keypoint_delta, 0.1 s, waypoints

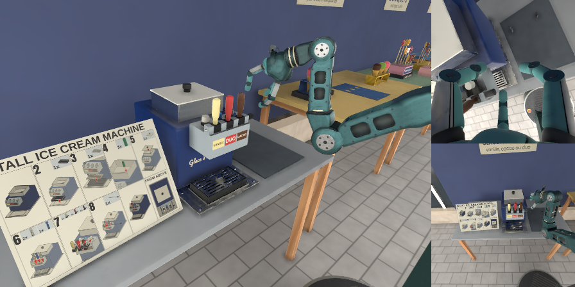R 163 272 875, -36 87 34, 87 44 -22, 69, tips 0 -43 153, 37 21 153, -38 22 153. Base. Camera 1312, 2 47 88, 100 -5 0

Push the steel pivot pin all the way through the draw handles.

R506500518494498500502502499t500500500i500501500m501500500 B500500500
